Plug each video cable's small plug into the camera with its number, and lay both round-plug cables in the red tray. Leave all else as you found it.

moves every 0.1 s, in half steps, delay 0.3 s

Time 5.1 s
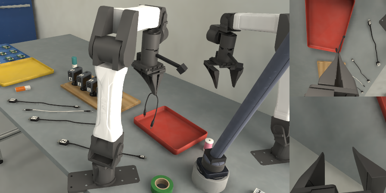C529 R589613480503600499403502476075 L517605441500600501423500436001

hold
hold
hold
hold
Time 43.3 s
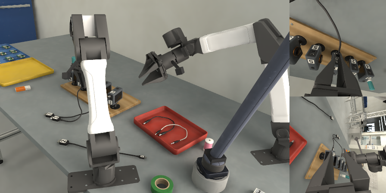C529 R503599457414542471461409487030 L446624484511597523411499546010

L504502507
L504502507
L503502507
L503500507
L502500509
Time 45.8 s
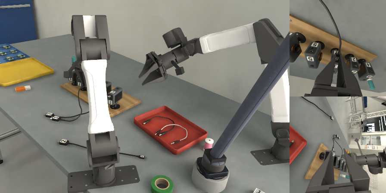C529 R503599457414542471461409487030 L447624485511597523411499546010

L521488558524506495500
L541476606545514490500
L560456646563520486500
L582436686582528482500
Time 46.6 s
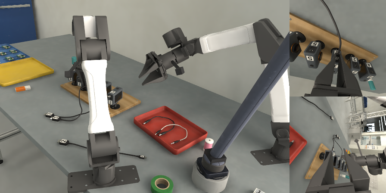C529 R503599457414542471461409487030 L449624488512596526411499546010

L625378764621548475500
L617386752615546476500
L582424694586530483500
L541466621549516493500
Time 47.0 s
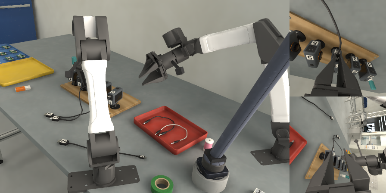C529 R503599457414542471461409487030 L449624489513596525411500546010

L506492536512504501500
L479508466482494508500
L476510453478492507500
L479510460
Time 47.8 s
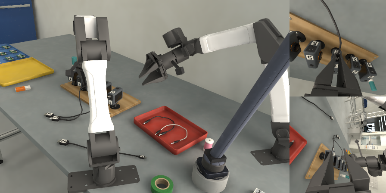C529 R503599457414542471461409487030 L447624486509597520411499545010

hold
hold
L497502512504500499514
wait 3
L498494500504502501500
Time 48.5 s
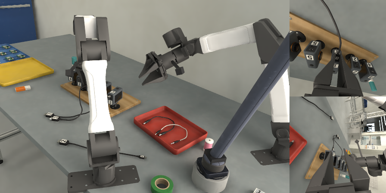C529 R503599457414542471461409487030 L448624487510597521411500545024

L496472483502504500500
L509460453502514500500
L529458419502528500503
L550468395502540500500
L555480388504546501500
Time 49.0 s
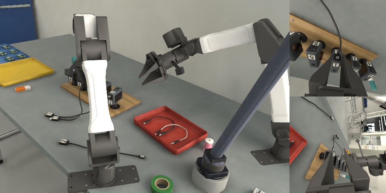C529 R503599457414542471461409487030 L448621484511597521412499548024

L562490385504550501500
L566496378502550500500
L568500376502550500500
L571502381502550499500
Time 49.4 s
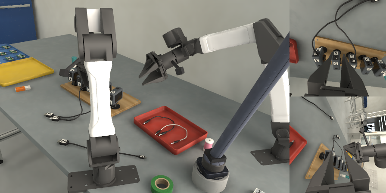C529 R503599457414542471461409487030 L457616463516597519430497571027

L578510389502550499500
L584522397502548500500
L591532400502548500500
L593534403502548500500
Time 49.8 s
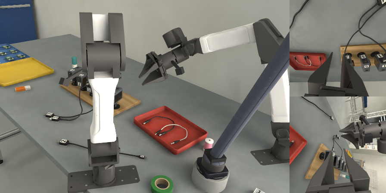C529 R503599457414542471461409487030 L470616441522597515456496590027

L591534409502546500500
L595538411502546500500
L592542417501544502500
L583544425501542502500
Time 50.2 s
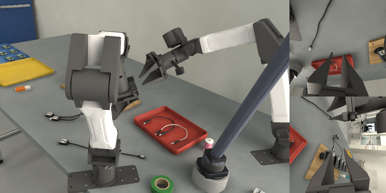C529 R503599457414542471461409487030 L488621422525596509487494599027

L566546439501534502500
L540550460500522502500
L518542477500512502500
L507524489
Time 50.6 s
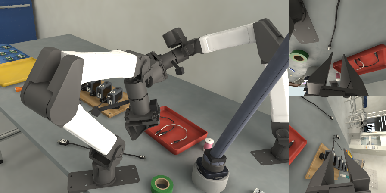C529 R503599457414542471461409487030 L504629408527596503514493599027

hold
hold
hold
L499508498489500493500
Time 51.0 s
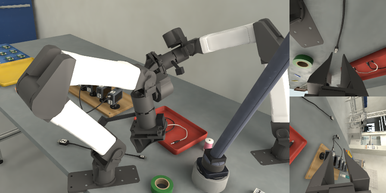C529 R503599457414542471461409487030 L507634405527596502520493598027

L499514494479500483500
L502514492474500478500
L504512493475500476500
L502518499484500482500
L500526500
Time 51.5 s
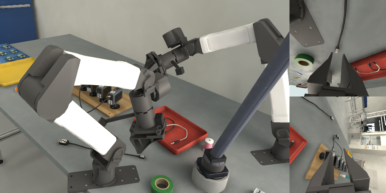C529 R503599457414542471461409487030 L507636404533594494519500598027

L500526500
L502522500
L500516502
L498514500
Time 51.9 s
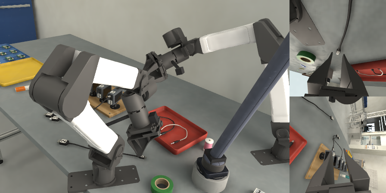C529 R503599457414542471461409487030 L507640404542590485520507598027

L495512495500500502500
L492516492499500504473
hold
hold
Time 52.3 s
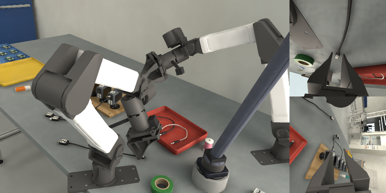C529 R503599457414542471461409487030 L507641404542590485520507598027

hold
hold
hold
L489486493495498503500
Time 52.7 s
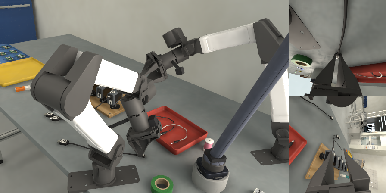C529 R503599457414542471461409487030 L508642406543590488519504598010

L486456507498496501500
L474424531500488500500
L460406554504478499500
L443408567504470499500
L431422574500466498500
L418446586499462498500
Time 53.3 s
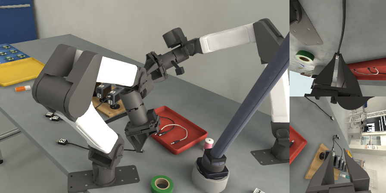C529 R503599457414542471461409487030 L504632409542590489514505599010

L410468596499458498500
L405486597500456498500
L401494596499454498500
L403500596500456500500
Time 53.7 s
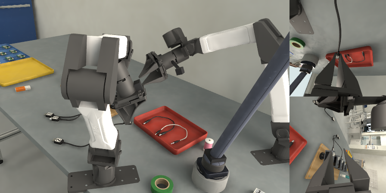C529 R503599457414542471461409487030 L491619425544590501491504599010

L405504599500456500500
L404504601500456498500
L401504604500454498500
L401502606500454500500
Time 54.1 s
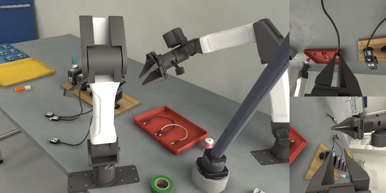C529 R503599457414542471461409487030 L473618444543589513462504593010

L402500602500454500500
L400502602500454498500
L401510596500454498500
L403520590498456500500
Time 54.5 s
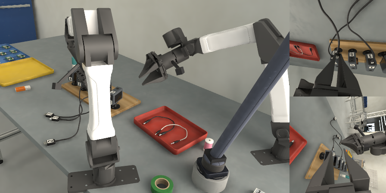C529 R503599457414542471461409487030 L455619464537589525437504578010

L413528582498460500500
L441526575498470500500
L474520566498482500500
L493512546498490501500
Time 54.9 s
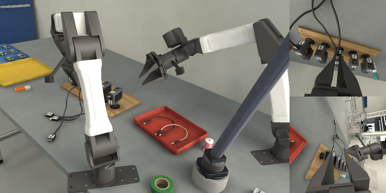C529 R503599457414542471461409487030 L438620482529589536417505556010

L505506530
L510504519
L509506514
L506506508498500500500
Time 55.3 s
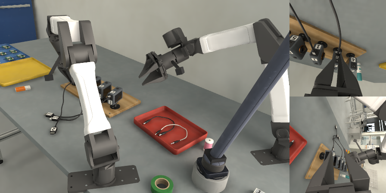C529 R503599457414542471461409487030 L433624493525589538412505546010

hold
hold
hold
L503502507498498501500
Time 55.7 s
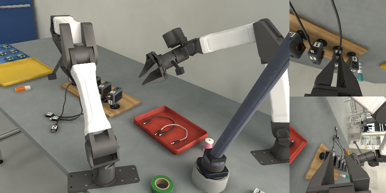C529 R503599457414542471461409487030 L434624495525589537412505546010

L504502511
L503502513497500503500
L504502509496500501500
L506502510
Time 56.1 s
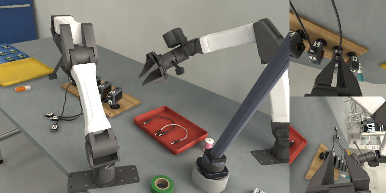C529 R503599457414542471461409487030 L435624496524590537411505546010

L506502510
L506502510
L505502512
L505502512502500500500
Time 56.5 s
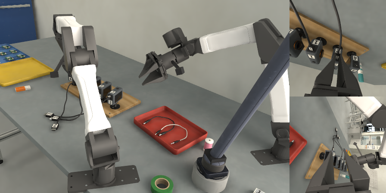C529 R503599457414542471461409487030 L435624498523591535411505546010

hold
hold
L530486556521510497500
L554468601541518493500
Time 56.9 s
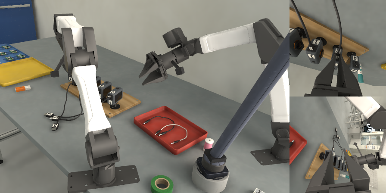C529 R503599457414542471461409487030 L435624498523591535411505545010

L573448636558526489500
L593428670575534485500
R504496499 L621400701595546481500
L644378725607554480500
L650374728610556479500
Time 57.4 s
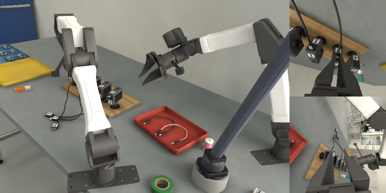C529 R503599457414542471461409487030 L436624499524590536411505546010

L648372728
L646372726612554479500
L638378717607550480500
L596416667579536488500
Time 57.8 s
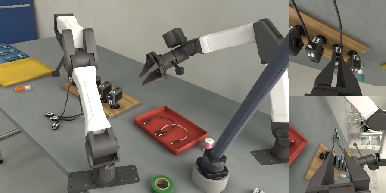C529 R503599457414542471461409487030 L437623501526589537412506547010

L550456602545518494500
L509480523510504500500
L478496456484492507500
L472500444480490506500
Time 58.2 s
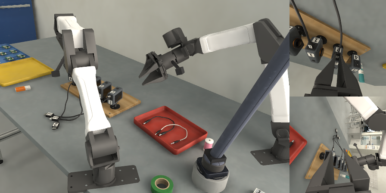C529 R503599457414542471461409487030 L437624500525590536412506547010

L478500452483492502500
L494496480494496499500
L503490505505500497500
L505490505505500497500
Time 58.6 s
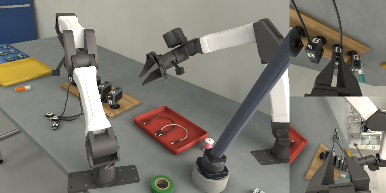C529 R503599457414542471461409487030 L435624499522592534411504545010

L505490505
hold
hold
L501490504504500499514
L503490505
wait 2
L499480494
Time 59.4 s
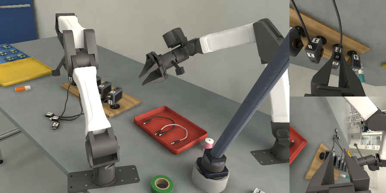C529 R503599457414542471461409487030 L436623499522591534411504546024

L491458477502500499500
L480436456502500500540
L466422434503500503540
L466422428505500503540
L472432436507498504524
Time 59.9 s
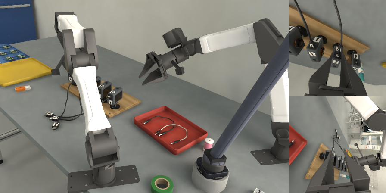C529 R503599457414542471461409487030 L434620497522591534411505546024

L483454457
L495478478502500500500
L500494492
hold
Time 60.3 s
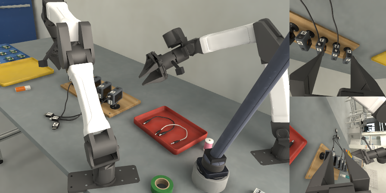C529 R503599457414542471461409487030 L428606485520590538411501545074

hold
hold
hold
hold
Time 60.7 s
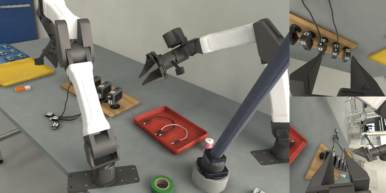C529 R503599457414542471461409487030 L427605483519591538410501545074

hold
hold
hold
hold
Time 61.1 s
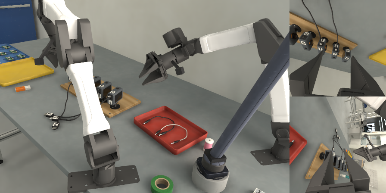C529 R503599457414542471461409487030 L427605483519591538410501544074

hold
hold
hold
hold
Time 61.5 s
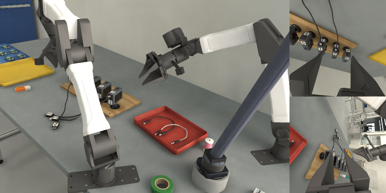C529 R503599457414542471461409487030 L427605483519591538410501544074

done
